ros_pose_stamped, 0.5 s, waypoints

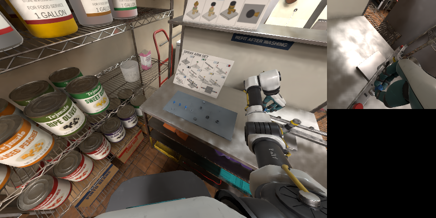R 418 -677 1027, -4 2 -100, -43 -90 0, 4, tips 14 38 124, 25 56 125, 5 57 125, -10 43 56, -22 42 51. Base. Camera 71 -16 1525, 65 -8 -76, -13 -99 0
pose: {position: {x: 0.4183, y: -0.6769, z: 1.0272}, orientation: {x: -0.975, y: 0.219, z: 0.020, w: 0.003}}
gripper: {position: 0.0036}
thumb: {thumb_x: 0.0141, thumb_y: 0.0378, thumb_z: 0.1242}
index: {index_x: 0.0252, index_y: 0.0555, index_z: 0.1252}
middle: {middle_x: 0.0055, middle_y: 0.0572, middle_z: 0.1251}
ring: {ring_x: -0.0101, ring_y: 0.0431, ring_z: 0.0560}
little: {little_x: -0.0218, little_y: 0.0417, little_z: 0.0513}
base: {forward: 0.0000, left: 0.0000, turn_left: 0.000}

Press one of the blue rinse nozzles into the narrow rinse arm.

pose: {position: {x: 0.4162, y: -0.6794, z: 1.0225}, orientation: {x: -0.975, y: 0.219, z: 0.020, w: 0.003}}
gripper: {position: 0.0000}
thumb: {thumb_x: 0.0160, thumb_y: 0.0517, thumb_z: 0.1192}
index: {index_x: 0.0215, index_y: 0.0443, index_z: 0.1206}
middle: {middle_x: 0.0053, middle_y: 0.0490, middle_z: 0.1210}
ring: {ring_x: -0.0102, ring_y: 0.0433, ring_z: 0.0558}
little: {little_x: -0.0211, little_y: 0.0408, little_z: 0.0521}
base: {forward: 0.0000, left: -0.0001, turn_left: 0.000}
